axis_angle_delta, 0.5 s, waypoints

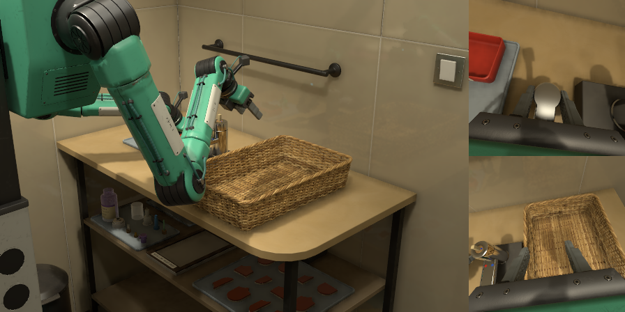R 623 -136 250, 70 -2 -71, -3 -100 0, 62. L 704 209 55, 67 -3 -74, -4 -100 1, 43. Base. Camera -595 -1286 771, 66 66 -37, 71 -71 0

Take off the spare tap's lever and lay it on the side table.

right position: 0.0 0.0 0.0
left position: 0.1 0.3 -3.8; rotation: 0.55 -0.76 0.35 0.1; gripper: 6.6
base: 0.0 0.0 0.0
